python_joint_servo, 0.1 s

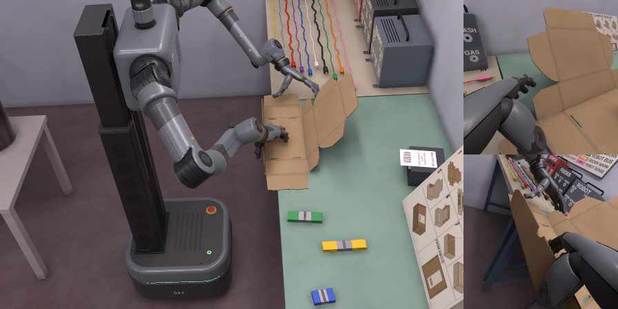R joints 35 64 -82 123 13 -29 52, 418 -56 809, 2 13 -99, 66 74 11, 96, tips 17 -10 122, 29 104 124, 6 113 122, -18 105 120. L joints 36 73 -78 99 7 6 108, 535 175 833, -7 -63 -77, -98 17 -4, 96, tips 17 36 107, 32 -130 107, 6 -131 108, -20 -130 104. Torso joints 682. Base. Camera 404 -1509 2181, -6 72 -69, 100 1 -7
right.servo_j([0.606, 1.122, -1.432, 2.148, 0.220, -0.500, 0.906])
right.gripper.move(0.096)
right.move_thumb(0.017, -0.010, 0.122)
right.move_index(0.029, 0.104, 0.124)
right.move_middle(0.006, 0.113, 0.122)
right.move_ring(-0.018, 0.105, 0.120)
left.servo_j([0.622, 1.270, -1.367, 1.735, 0.113, 0.109, 1.886])
left.gripper.move(0.096)
left.move_thumb(0.017, 0.036, 0.107)
left.move_index(0.032, -0.130, 0.107)
left.move_middle(0.006, -0.131, 0.108)
left.move_ring(-0.020, -0.130, 0.104)
torso.move(0.682)
base.move(0.000, 0.000, 0.000)

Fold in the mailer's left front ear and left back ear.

right.servo_j([0.653, 1.117, -1.476, 2.138, 0.278, -0.508, 0.889])
right.move_thumb(0.017, -0.012, 0.121)
right.move_index(0.029, 0.103, 0.124)
right.move_middle(0.006, 0.105, 0.125)
right.move_ring(-0.017, 0.101, 0.121)
left.servo_j([0.449, 1.280, -1.230, 1.823, 0.078, 0.063, 1.818])
left.move_thumb(0.017, 0.037, 0.106)
left.move_ring(-0.020, -0.131, 0.104)
